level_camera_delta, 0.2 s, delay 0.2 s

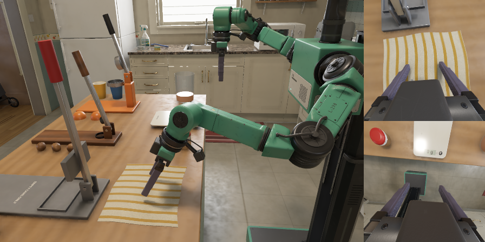R 153 265 1054, 0 100 0, 10 0 99, 80. L -102 454 605, -46 88 6, 12 0 99, 80. Camera 485, -1 41 91, 100 2 0

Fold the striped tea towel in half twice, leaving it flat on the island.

R500500500 L498509500
